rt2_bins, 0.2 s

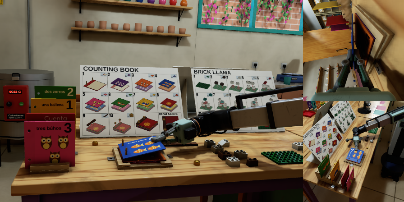R 632 -458 911, 92 34 -19, -20 0 -98, 2. Camera 870 413 1202, -23 -96 -17, -97 23 5

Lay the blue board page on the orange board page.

0 129 128 128 128 128 128 255
